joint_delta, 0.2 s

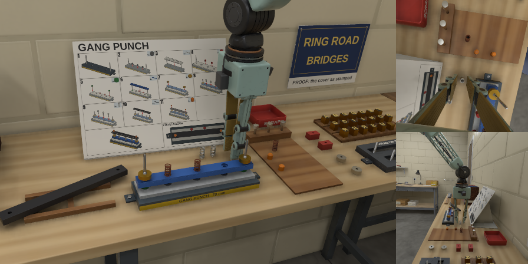R joints -16 52 86 0 42 -75, 884 238 41, 0 0 -100, -100 -1 0, 32. Torso joints 162. Camera 142 645 533, 81 -33 -48, -35 -94 6

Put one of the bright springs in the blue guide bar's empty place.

R500504504500489499500
